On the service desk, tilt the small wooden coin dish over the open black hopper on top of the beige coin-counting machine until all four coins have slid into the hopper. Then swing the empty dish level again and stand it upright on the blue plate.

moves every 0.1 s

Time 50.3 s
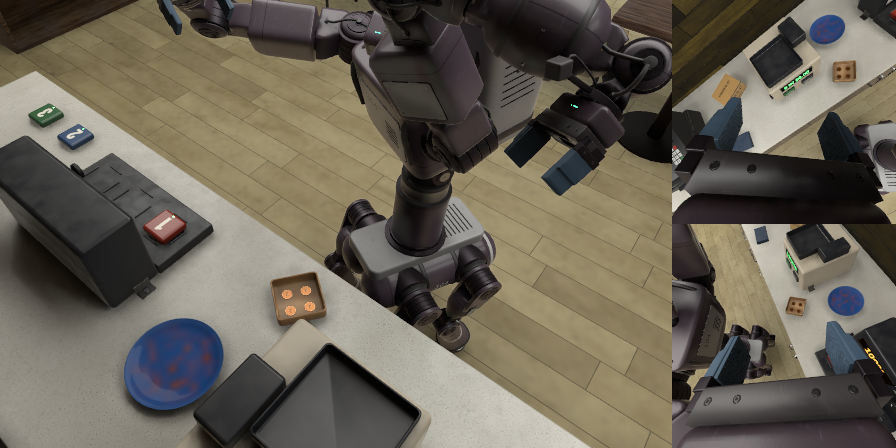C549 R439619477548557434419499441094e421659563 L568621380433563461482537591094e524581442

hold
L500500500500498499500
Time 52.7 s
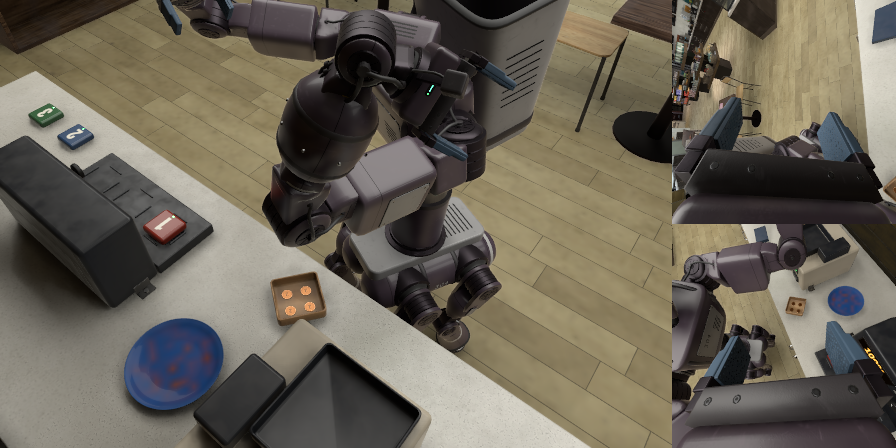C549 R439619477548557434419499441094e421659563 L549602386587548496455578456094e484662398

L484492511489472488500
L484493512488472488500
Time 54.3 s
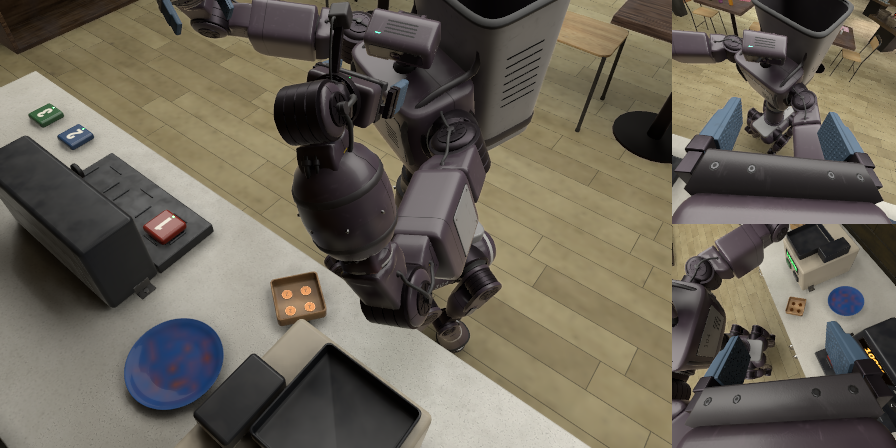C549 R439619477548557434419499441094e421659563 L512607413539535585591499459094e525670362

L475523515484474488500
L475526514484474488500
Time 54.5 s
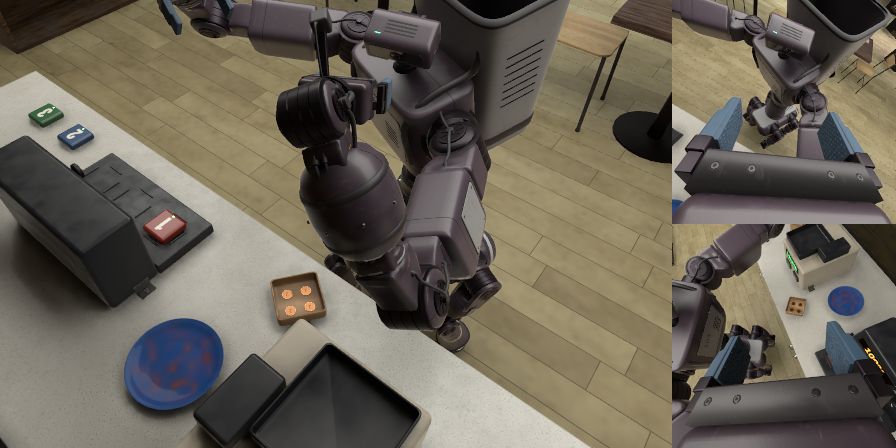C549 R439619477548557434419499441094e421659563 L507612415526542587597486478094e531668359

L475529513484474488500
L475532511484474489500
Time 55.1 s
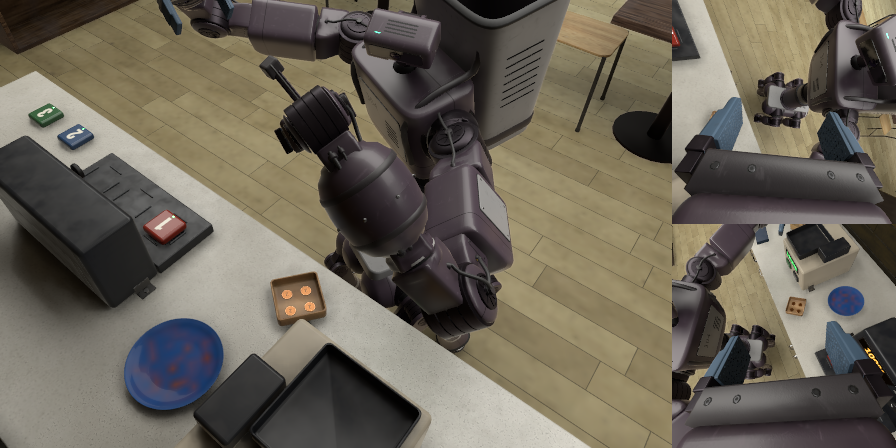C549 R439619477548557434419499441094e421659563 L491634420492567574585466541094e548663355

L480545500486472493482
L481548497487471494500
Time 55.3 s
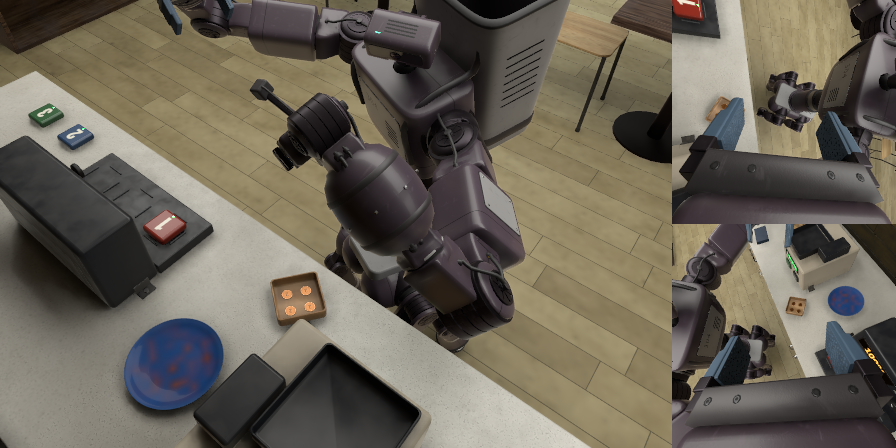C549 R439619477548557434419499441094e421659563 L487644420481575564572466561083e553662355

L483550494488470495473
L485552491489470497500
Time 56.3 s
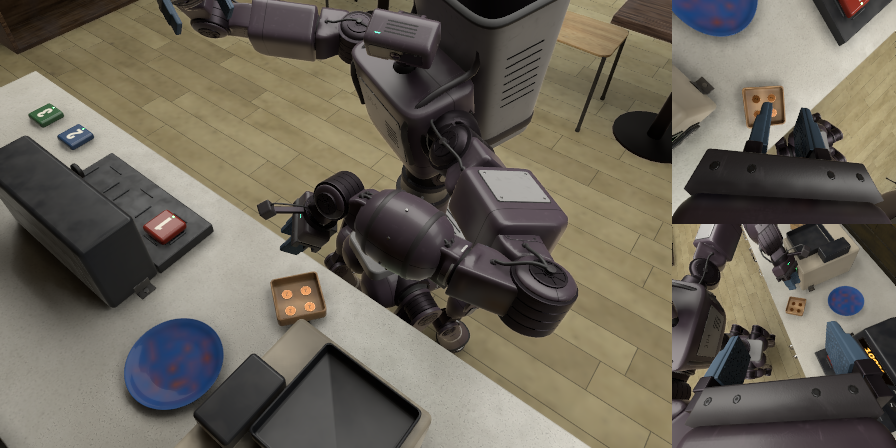C549 R439619477548557434419499441094e421659563 L478696405446584508495487599030e575659355

L503548479495487504500
L506549478494488504500
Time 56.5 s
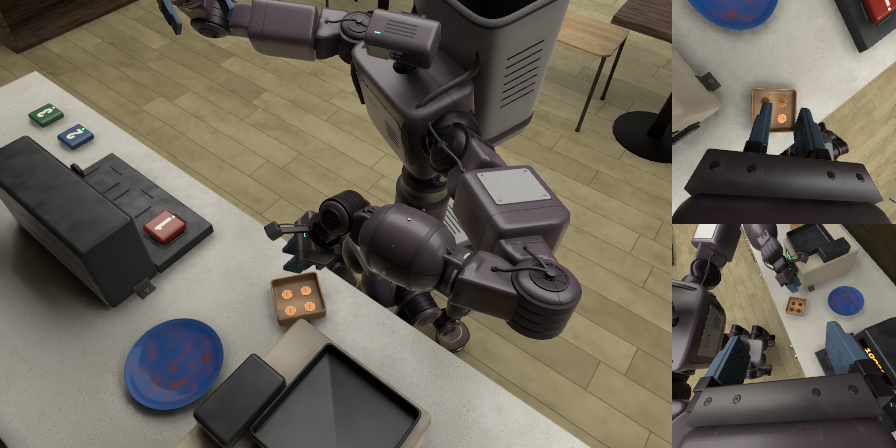C549 R439619477548557434419499441094e421659563 L479706400444583500486491599030e578661355

L508549478493490503500
L509544480494493502500
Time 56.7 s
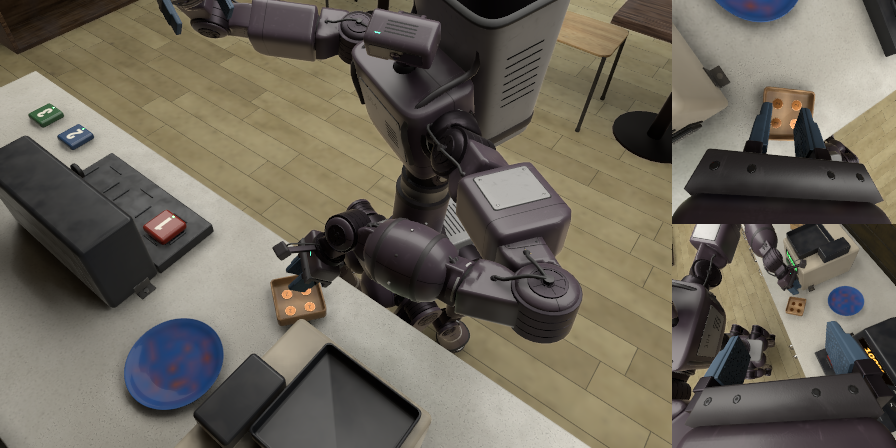C549 R439619477548557434419499441094e421659563 L481717396443582492479495598030e580664355

L510536484495495502500
L509526489496497501500
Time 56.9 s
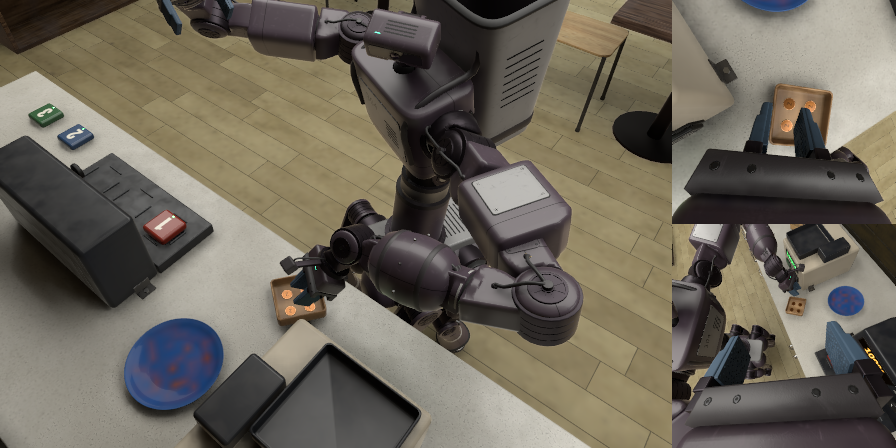C549 R439619477548557434419499441094e421659563 L483724393442580488476498597030e582666355

L506516493497498501500
L503509497
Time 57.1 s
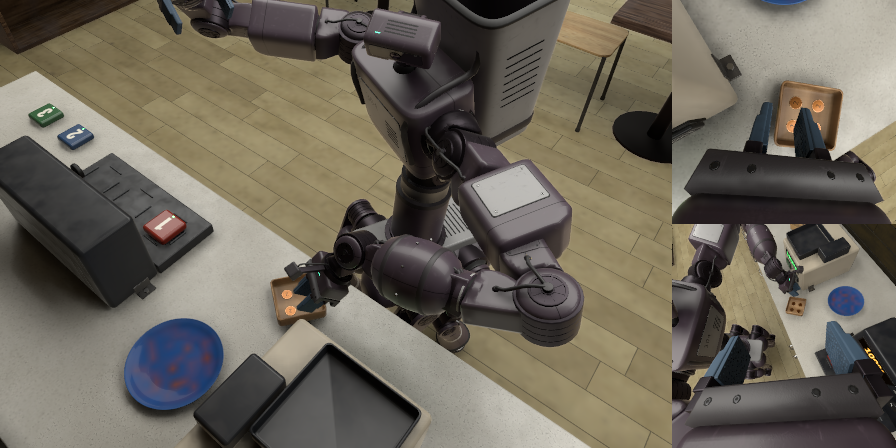C549 R439619477548557434419499441094e421659563 L484726392441580486475500597030e583668355

hold
hold
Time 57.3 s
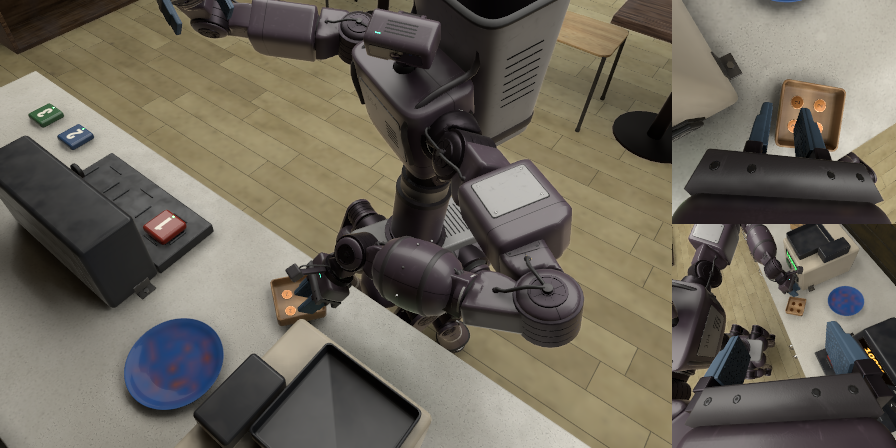C549 R439619477548557434419499441094e421659563 L484727392441580486475500597030e583668355

hold
L499501499
L499507499e496502500
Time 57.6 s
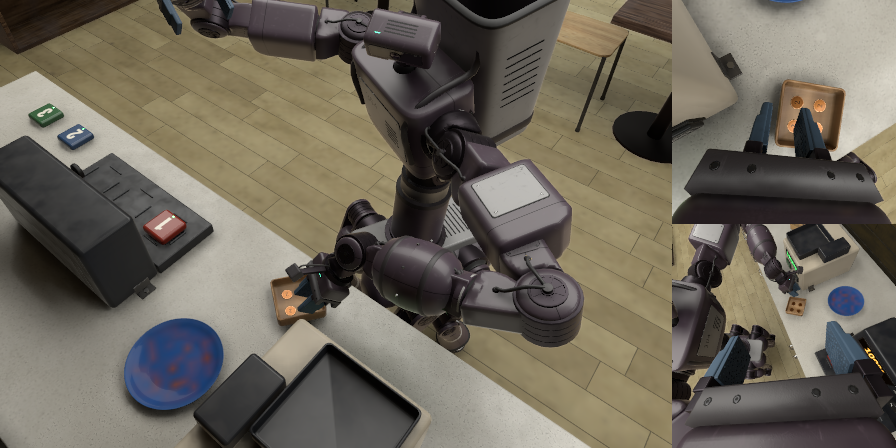C549 R439619477548557434419499441094e421659563 L484727391441580485475500597030e583668355

L499514498
L497520498
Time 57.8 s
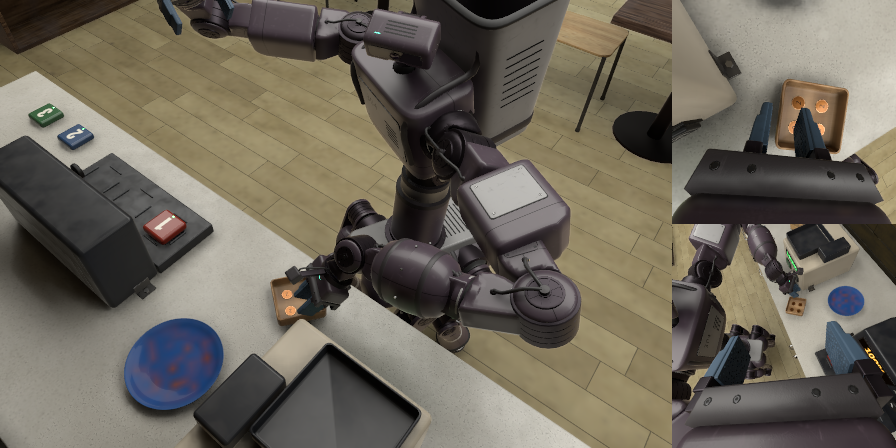C549 R439619477548557434419499441094e421659563 L484730391441580486476500597030e582669355

L495524498500499500500
L495523498
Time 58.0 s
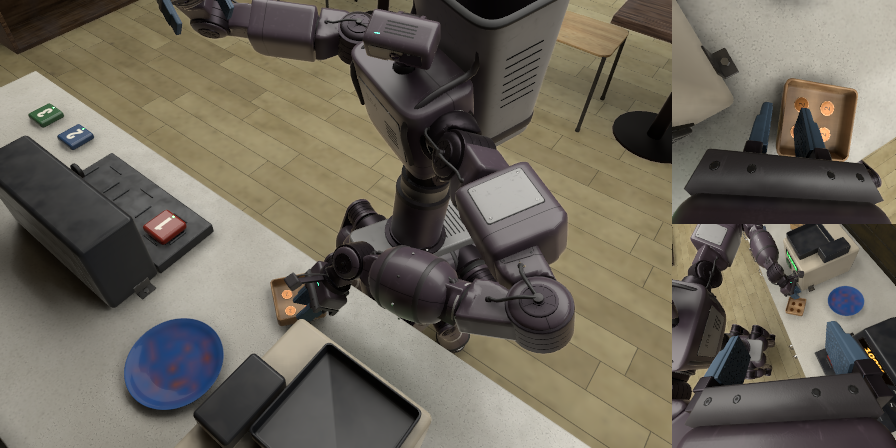C549 R439619477548557434419499441094e421659563 L483735391442580485475500597030e581674355

L495518499
L497512499
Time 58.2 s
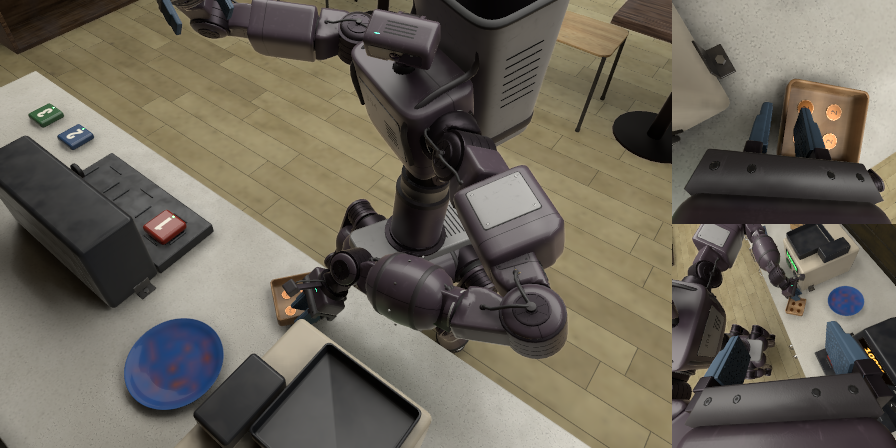C549 R439619477548557434419499441094e421659563 L482739390442580485475500597030e580678355

L498507500
L499503500
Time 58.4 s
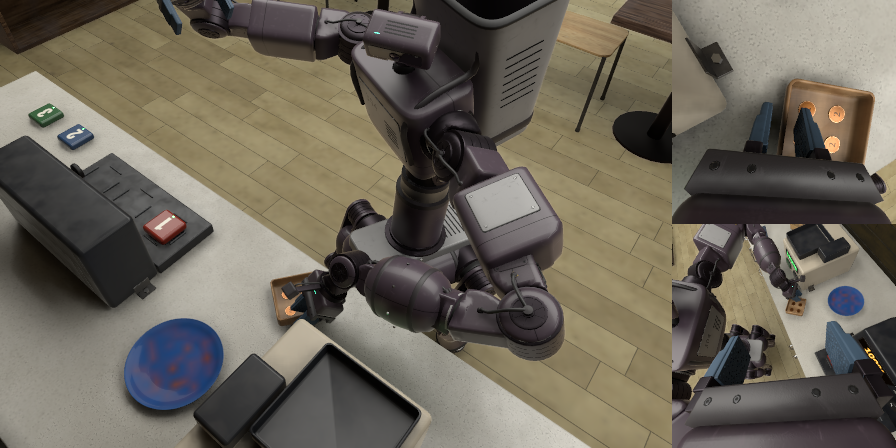C549 R439619477548557434419499441094e421659563 L482741390442580485475500597030e580680355

hold
hold
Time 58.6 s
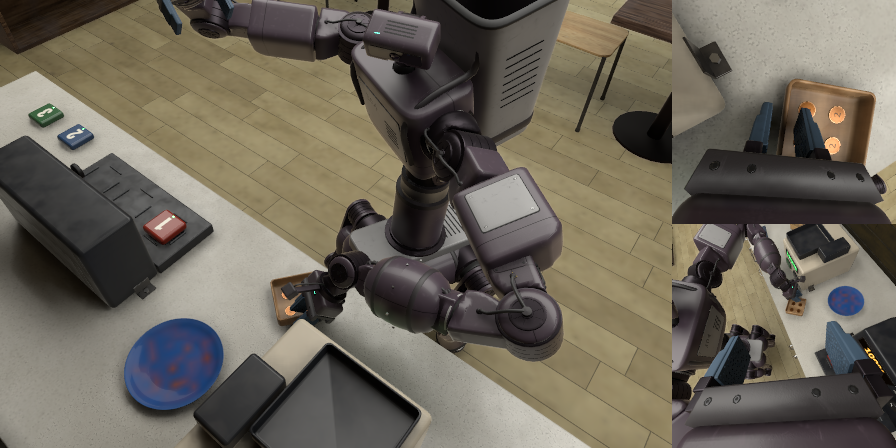C549 R439619477548557434419499441094e421659563 L481741390442580485475500597030e580680355

L500500500500500500470
hold
hold
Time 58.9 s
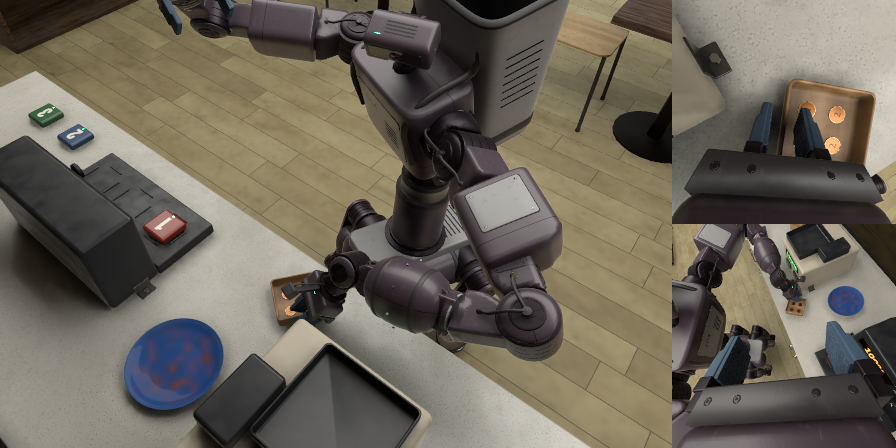C549 R439619477548557434419499441094e421659563 L482741390442580485475500597027e580680355

hold
hold
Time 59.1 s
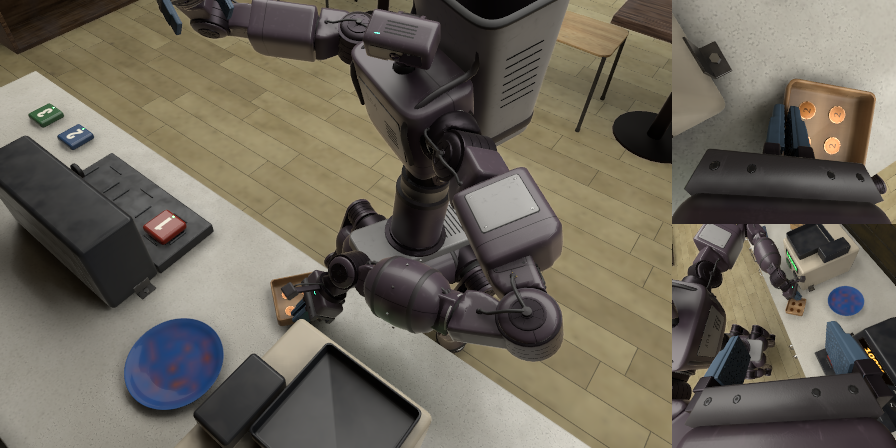C549 R439619477548557434419499441094e421659563 L481741390442580485475500597004e580680355

hold
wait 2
L500494500
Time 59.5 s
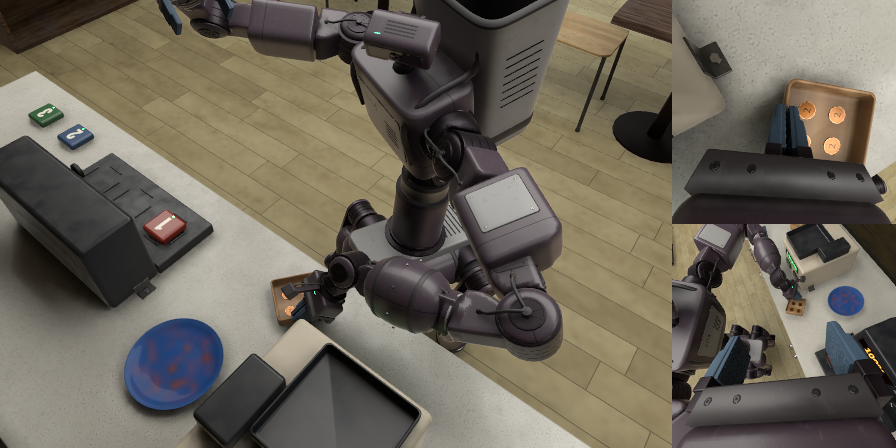C549 R439619477548557434419499441094e421659563 L482741390442580485475500597003e580680355

L500487500
L500475500
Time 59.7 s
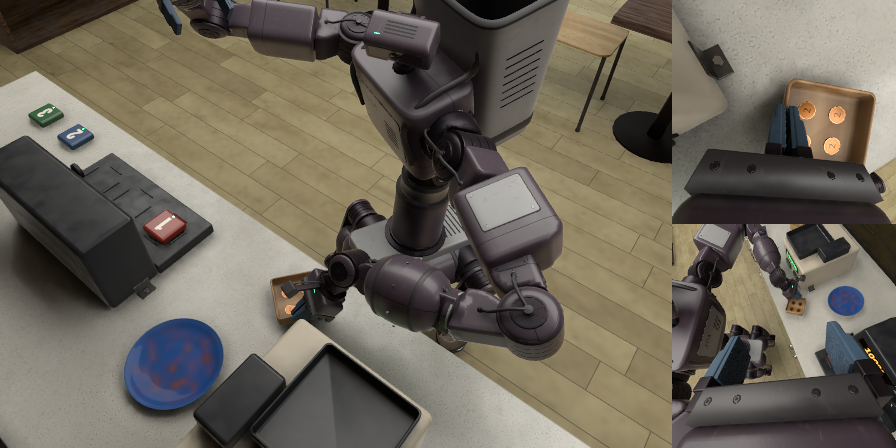C549 R439619477548557434419499441094e421659563 L481738390442580485475500597003e580678355

L500465500
L500455499
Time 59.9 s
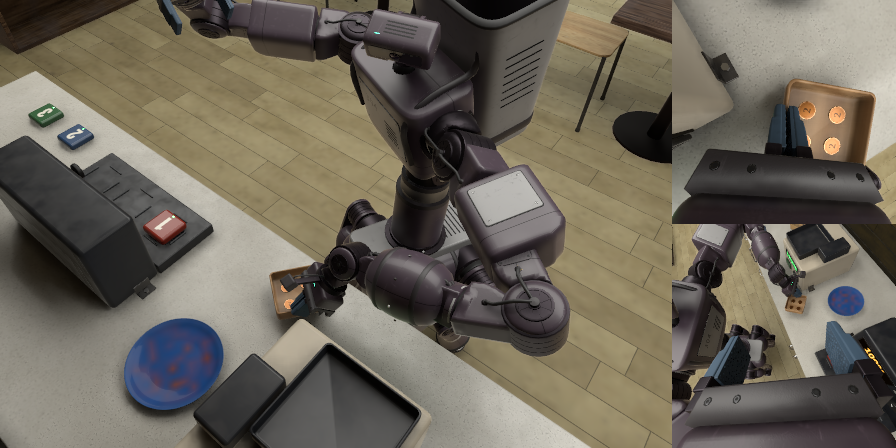C549 R439619477548557434419499441094e421659563 L481731390442580485475500597003e581673355

L501449496
L503447489500499500500
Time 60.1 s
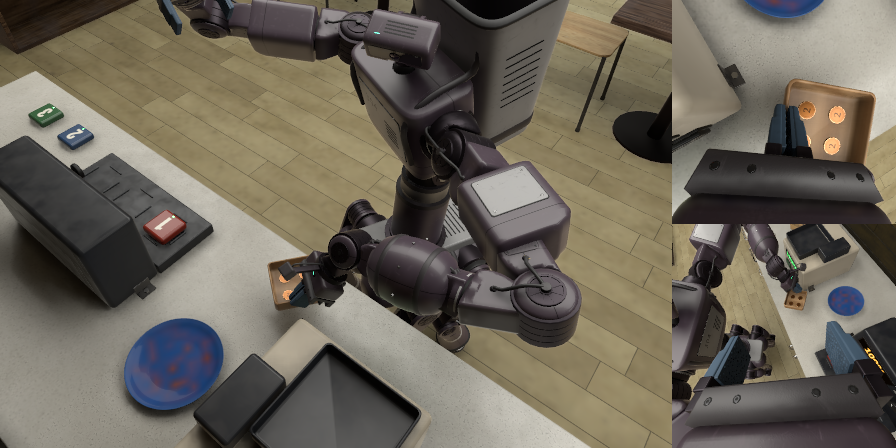C549 R439619477548557434419499441094e421659563 L482721390442580485475500597003e582665355

L506448481500498500500
L508452472500497500500
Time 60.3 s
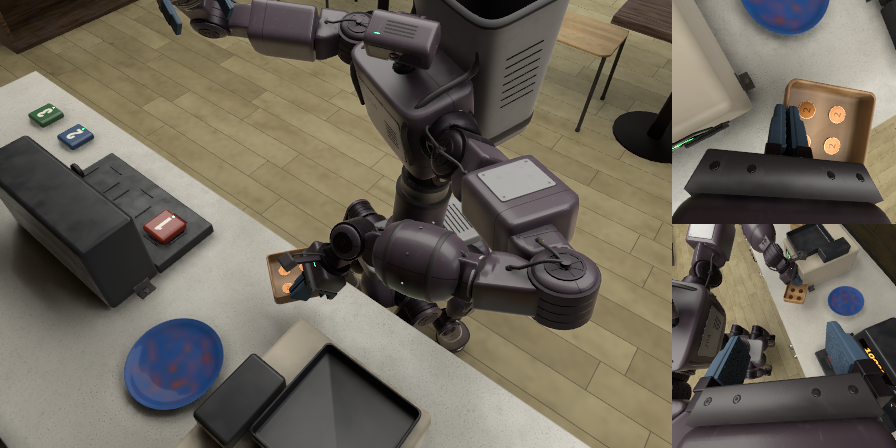C549 R439619477548557434419499441094e421659563 L483710386442580484473500596003e586654358

L510456465500497500500
L512462458500496500500e527450527
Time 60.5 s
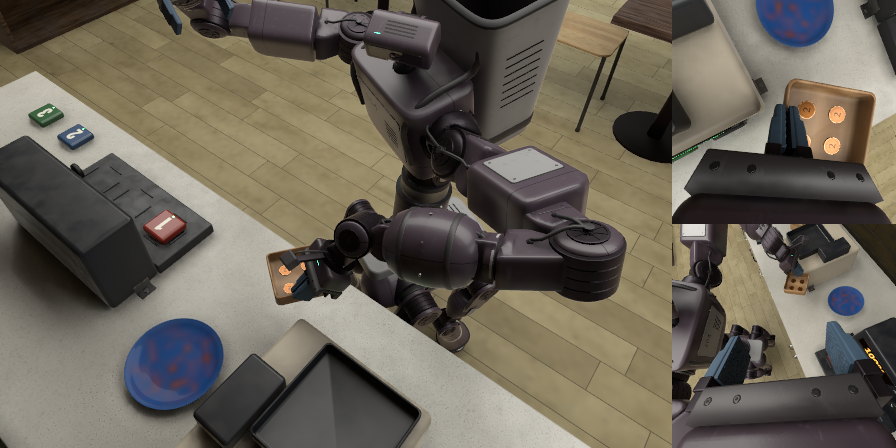C549 R439619477548557434419499441094e421659563 L485700379442580483471500596003e592642363

L513468454500496500500
L515475450500495500500
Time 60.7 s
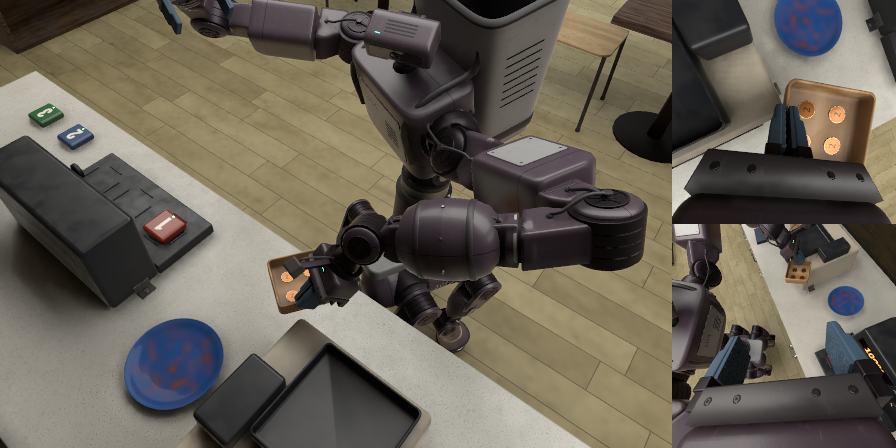C549 R439619477548557434419499441094e421659563 L488693370443580481469500595003e597633369

L515483448500495500500
L515490447500495500500
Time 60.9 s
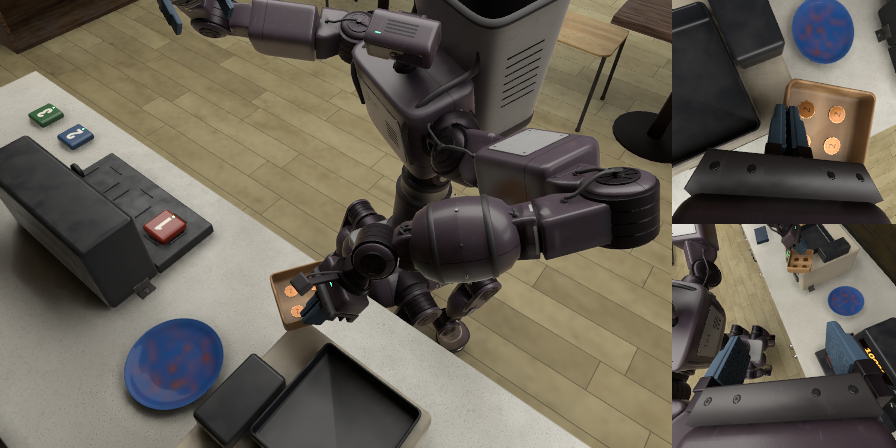C549 R439619477548557434419499441094e421659563 L491689359444580479465500594003e600628373

L516496446500495500500
L516500447500495500500
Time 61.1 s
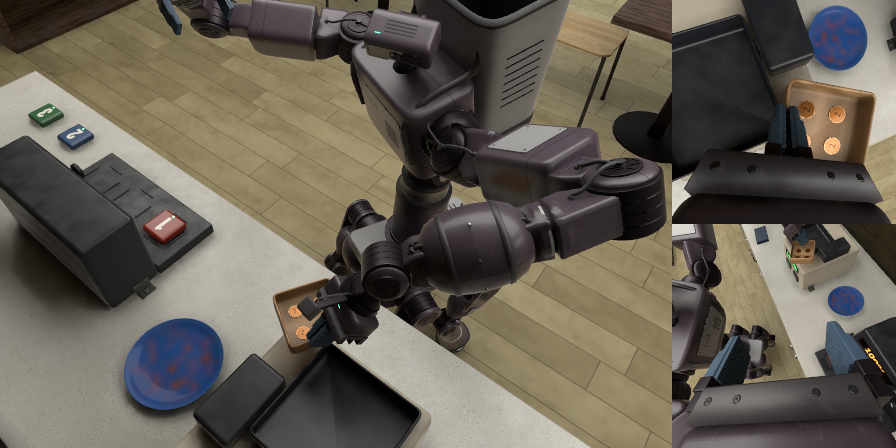C549 R439619477548557434419499441094e421659563 L495688348444580478462500593003e602626375

L515501449499495500500
L513500457499496500500
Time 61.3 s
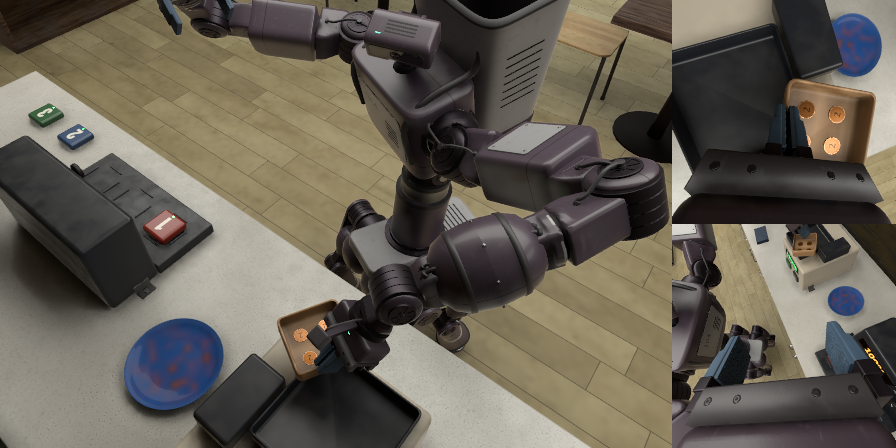C549 R439619477548557434419499441094e421659563 L498688337445580475459500591003e602627375

L510500466500496500500
L507500477
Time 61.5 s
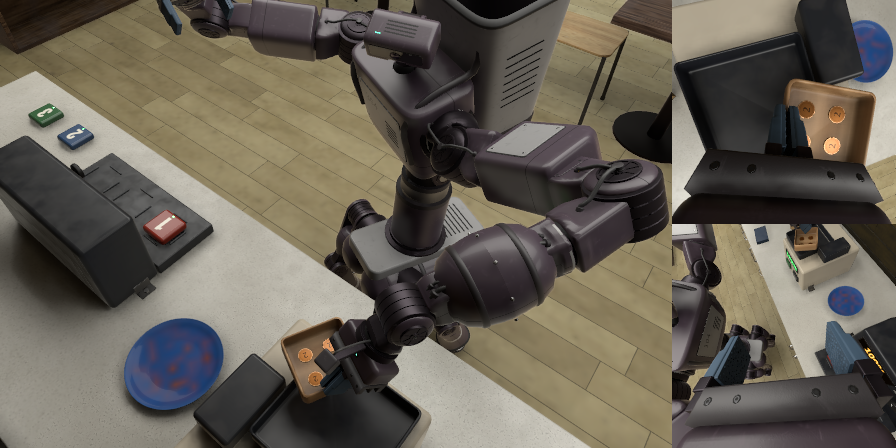C549 R439619477548557434419499441094e421659563 L500688329446580474457500590003e602628374

L504500486
L502500494500499500500
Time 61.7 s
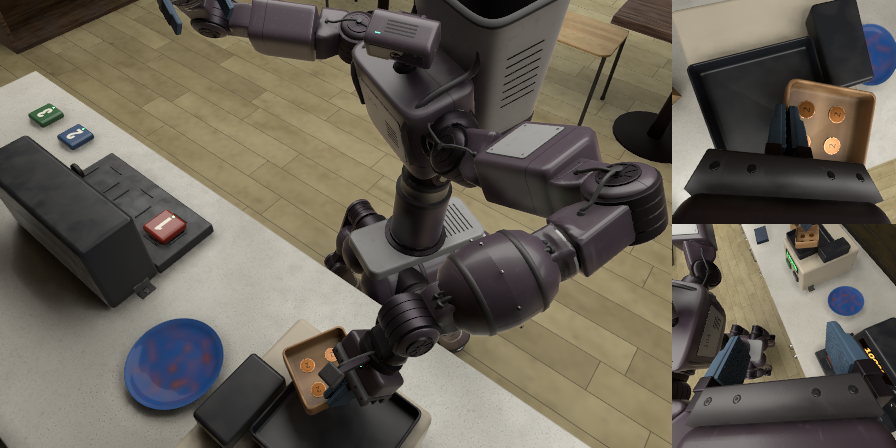C549 R439619477548557434419499441094e421659563 L502688326446580473456500590003e602628374

hold
hold
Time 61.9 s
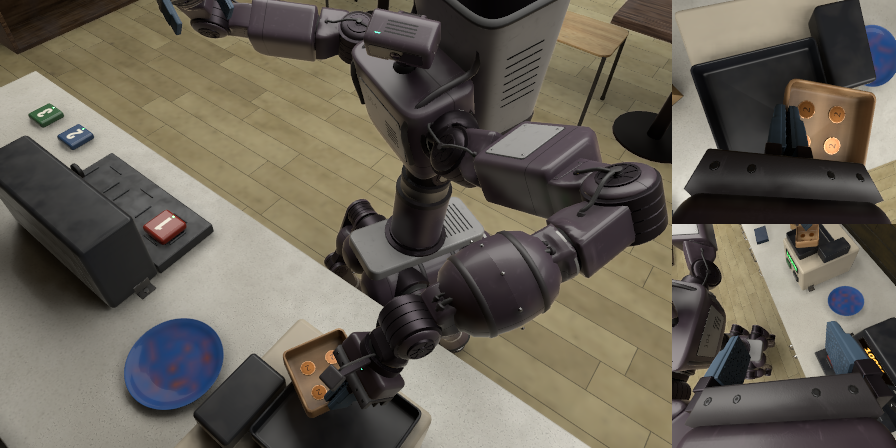C549 R439619477548557434419499441094e421659563 L502688325446580473455500589003e602628374

L500499500
hold
L501498498499500498500
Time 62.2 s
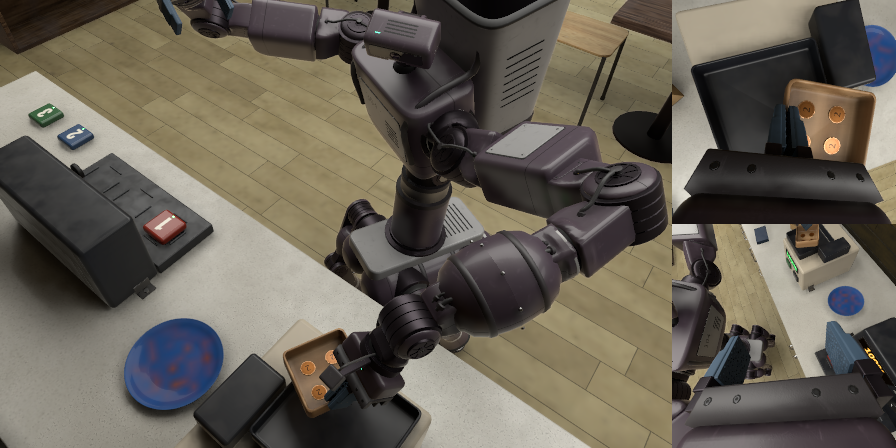C549 R439619477548557434419499441094e421659563 L502688325446580473455500589003e602628374

L503496495497500495500
L505492491494500491500e498503497
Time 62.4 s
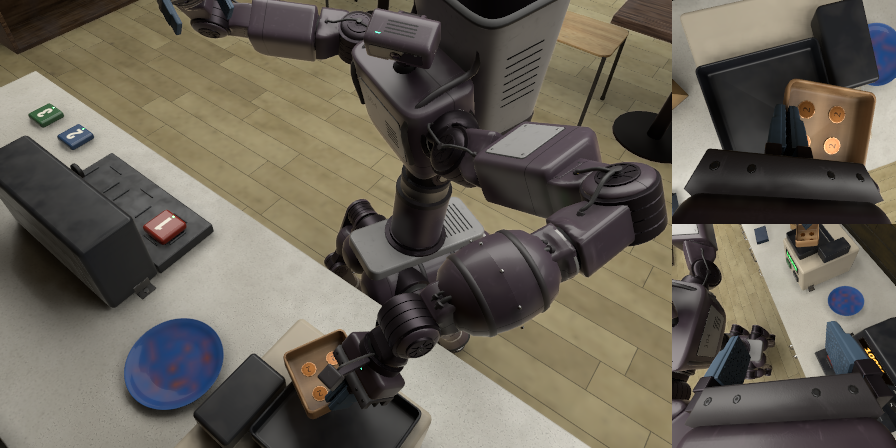C549 R439619477548557434419499441094e421659563 L502687324449581471455503589003e601628374

L507489488491500488500
L507486486490500486500
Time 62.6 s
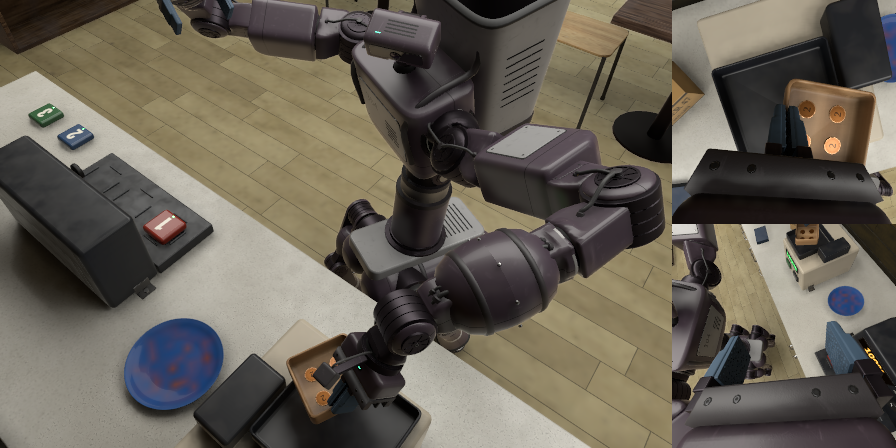C549 R439619477548557434419499441094e421659563 L504685322456583466456513589003e601629373

L508486485490500484500
L508486485489500484500
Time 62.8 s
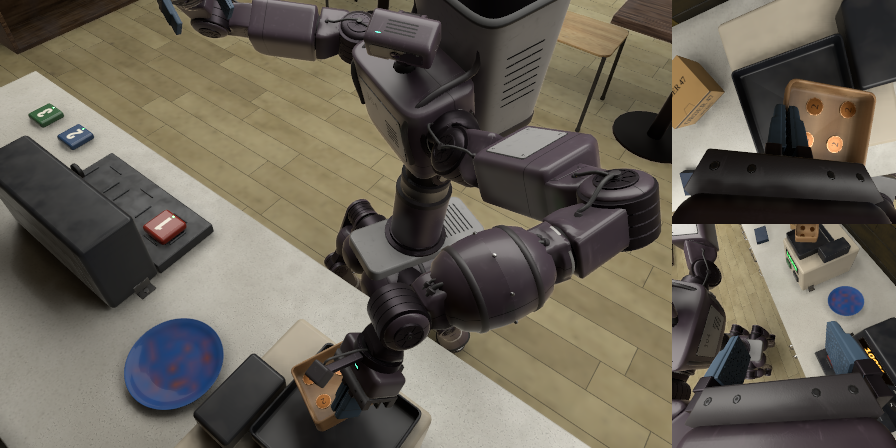C549 R439619477548557434419499441094e421659563 L505682319466585460458524588003e599630372

L508488485489500484500
L507487486489500484500
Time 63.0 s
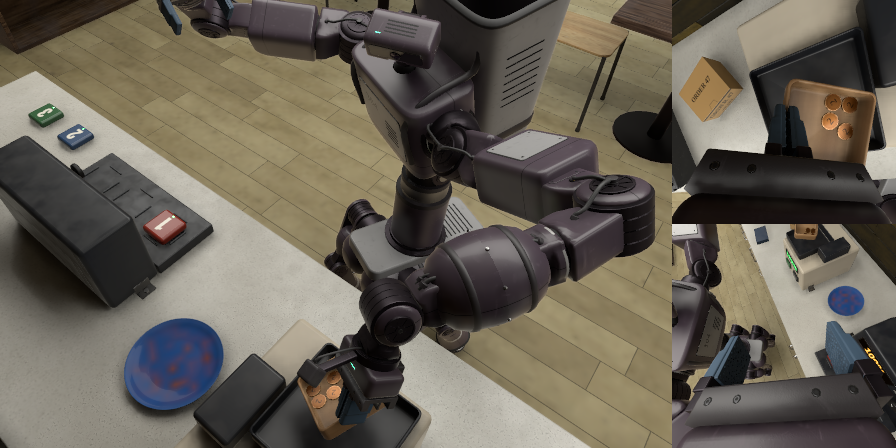C549 R439619477548557434419499441094e421659563 L507679316476585453462536585003e598631370

L505488488489500484500
L504488489489500485500
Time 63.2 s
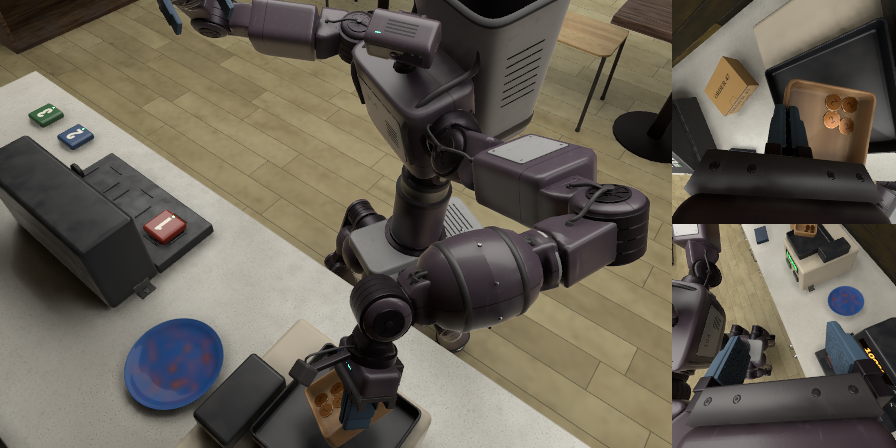C549 R439619477548557434419499441094e421659563 L509677313486584447467547582003e596634368

L503489491489500485500
L502490493489500484500
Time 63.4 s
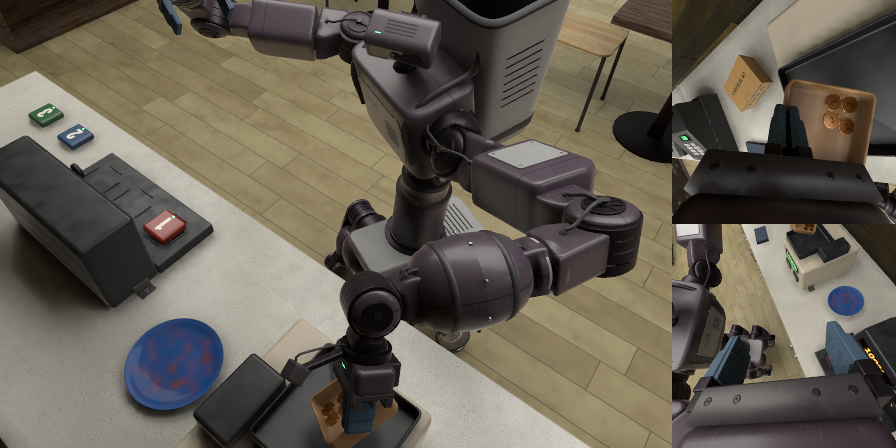C549 R439619477548557434419499441094e421659563 L509674311495580441473556578003e594638365

L500492495489500484500
L498494498489500484500
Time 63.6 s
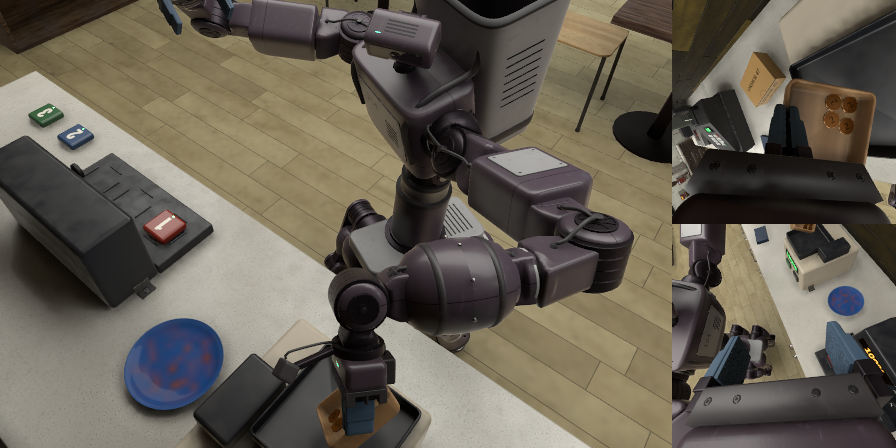C549 R439619477548557434419499441094e421659563 L510672310505575435480565573003e591643362

L497495500489500484500
L496497502489500484500
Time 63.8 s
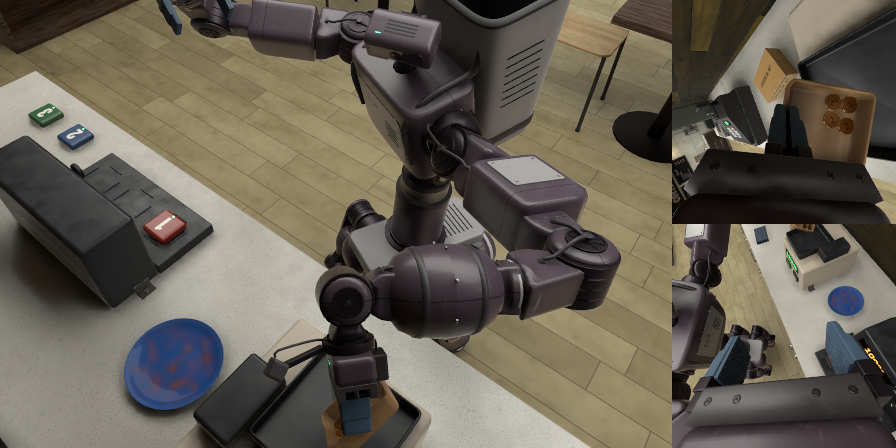C549 R439619477548557434419499441094e421659563 L509671310513569429488572568003e587649359

L495499503489500484500
L494502504489500484500
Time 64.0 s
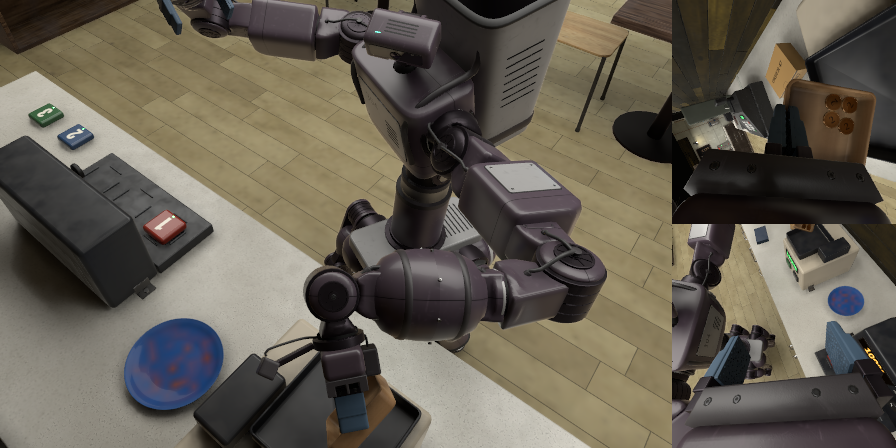C549 R439619477548557434419499441094e421659563 L508671310521561424497578562003e583654357

L494503504489500485500
L495504504489500485500
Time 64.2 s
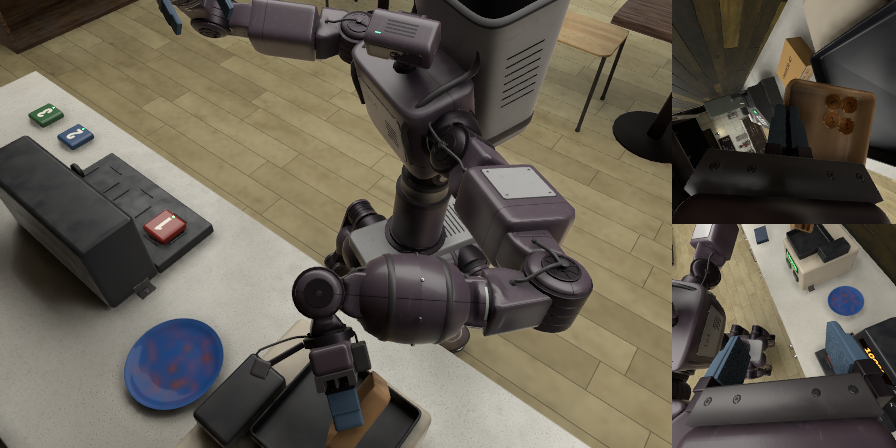C549 R439619477548557434419499441094e421659563 L507672311528552419506583556003e580658356

L495503504489500485500
L495503503491500486500e488503498
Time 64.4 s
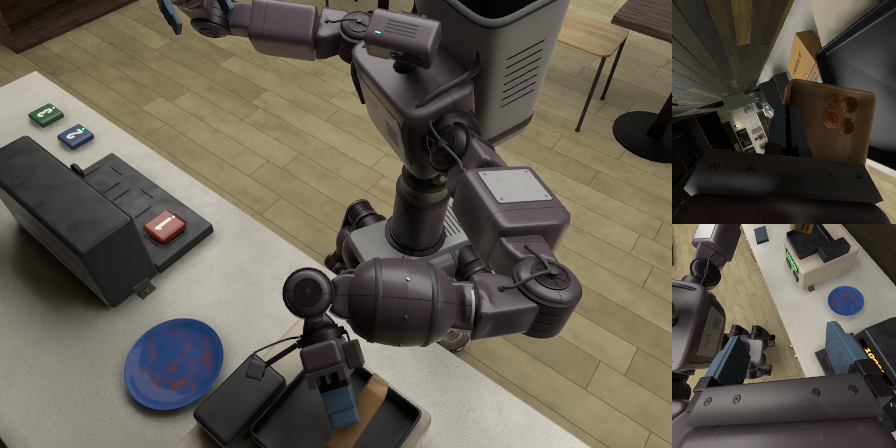C549 R439619477548557434419499441094e421659563 L506673312533543416516586549003e577661355

L495503502493500489500e489498499
L496501502493500491500e492489501
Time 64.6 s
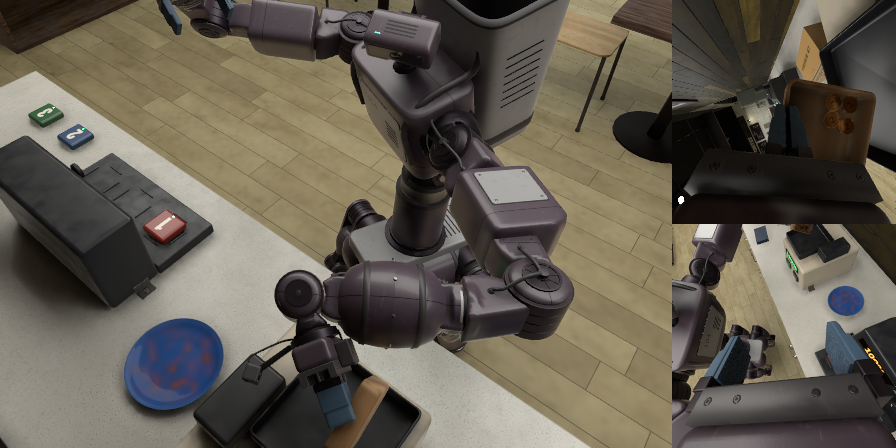C549 R439619477548557434419499441094e421659563 L505673312536535414523586545003e574660355

L497501503494500491500e492486501
L498499503494500492500e492482502
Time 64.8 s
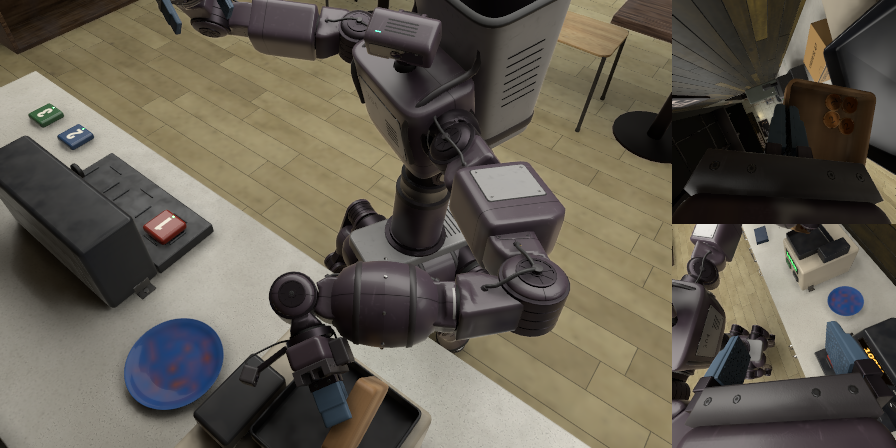C549 R440618477548557433419499441094e421659563 L505673313539528412529587540003e573657355

L496504502495501492500e492483502
L496499501495500493500e492480503
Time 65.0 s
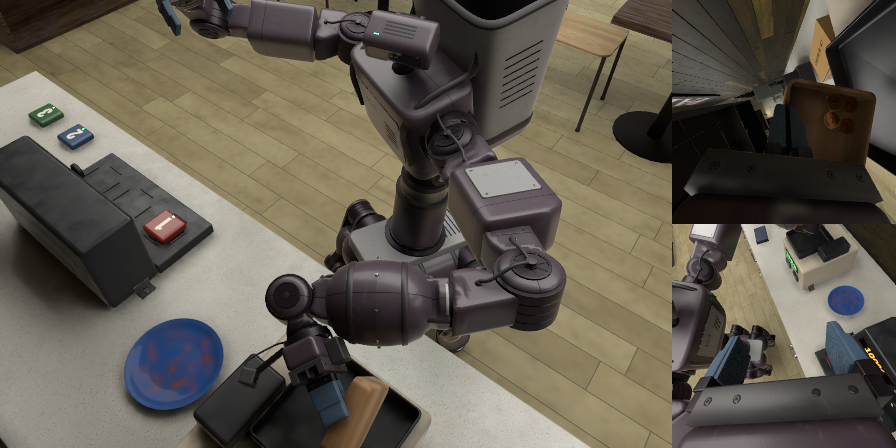C549 R438619477548557434419500441094e421659563 L503674313540523411534586537003e571654356

L500501503495500493500e489480503
L498501502495500492500e488479504
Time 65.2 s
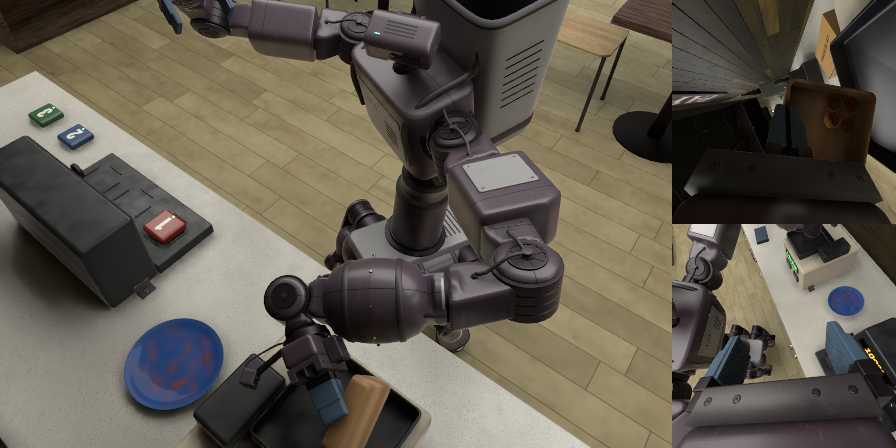C549 R440618477548557434419499441094e421659563 L504674314541518410538586534003e569649356

Re501499502 L496503502495500492500e486481505
Re499500502 L497502502495500492500e486481505
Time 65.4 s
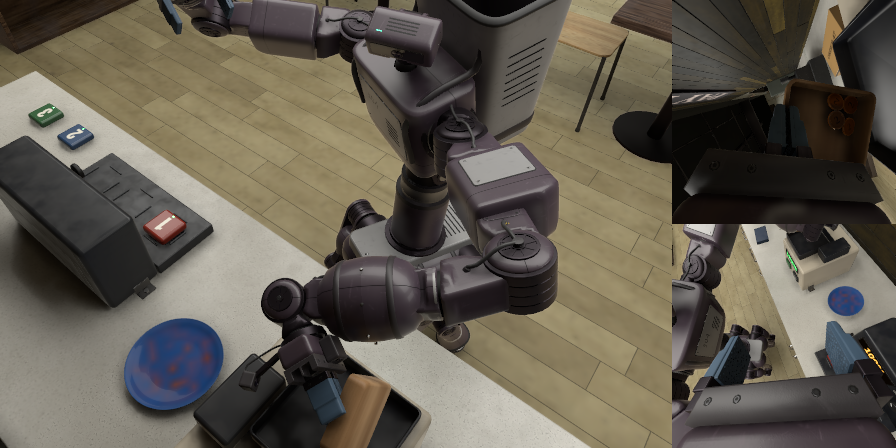C549 R439618477548557434419499441094e421658563 L503675314542512410543585531003e566645357

Re498501500 L498501502494500492500e485481506
Re499499498 L497501502494500491500e483480507
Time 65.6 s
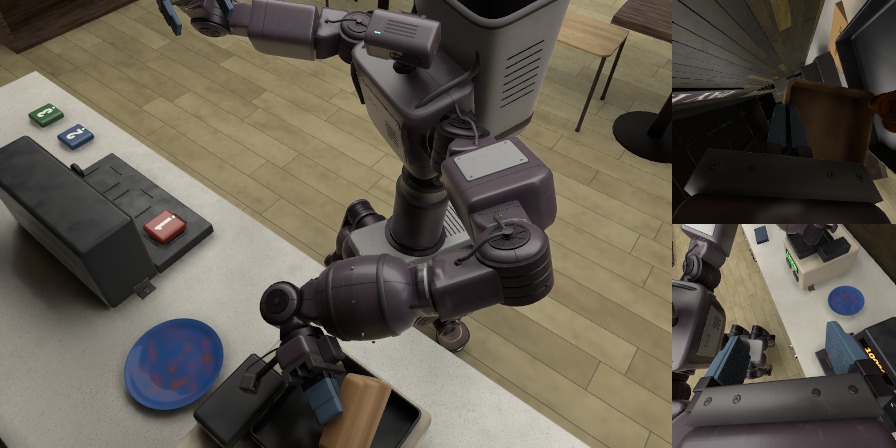C549 R439619477548557434419500441094e421659563 L502675314542506409548583528003e563641358

L499501502495500492500e484483507
L499501501496500494500e487489505
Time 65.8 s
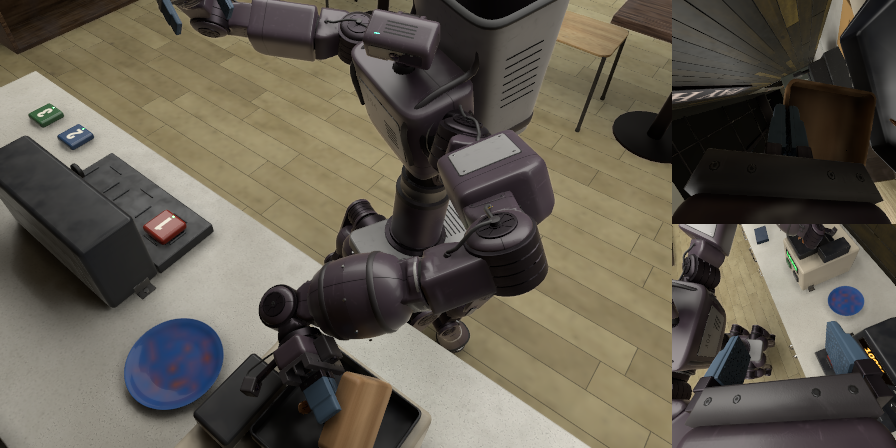C549 R439619477548557434419499441094e421659563 L502676315542500409553581525003e559638360

hold
L500501500499499498500
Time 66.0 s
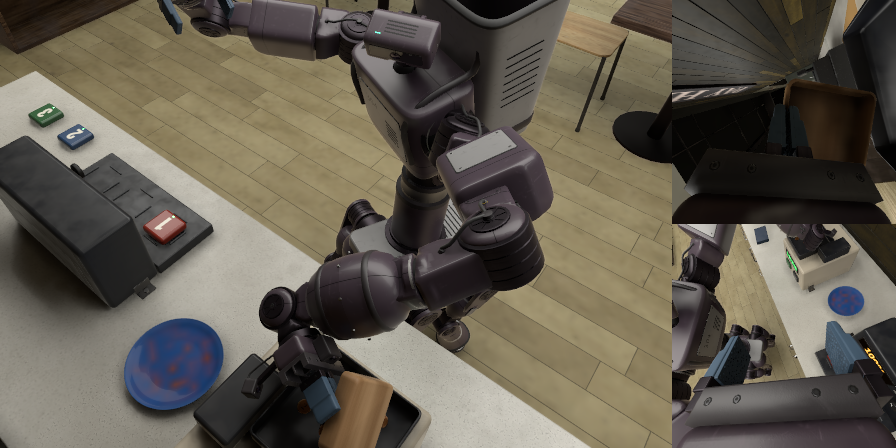C549 R439619477548557434419499441094e421659563 L501676315542497409555580523003e558636360

hold
hold
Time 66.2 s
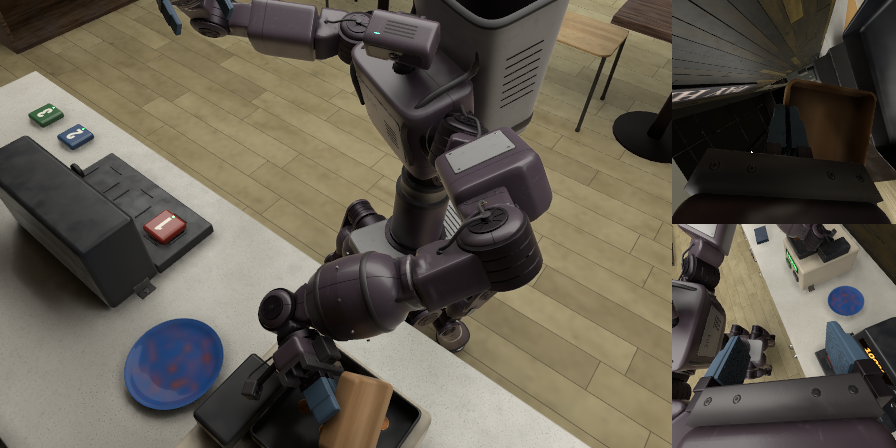C549 R439619477548557434419499441094e421659563 L501676315543496410556580523003e557636360

hold
L499500500
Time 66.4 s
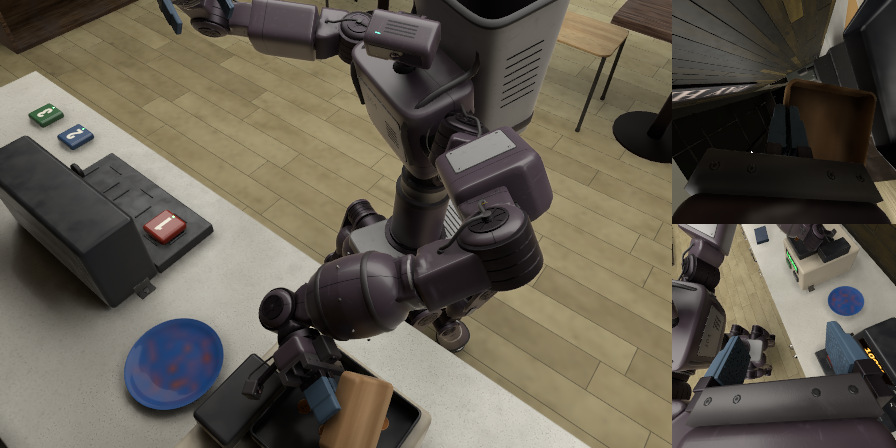C549 R439619477548557434419499441094e421659563 L502676315543496410556580523003e557636360

L500498500500500501500
L501495499501500504500
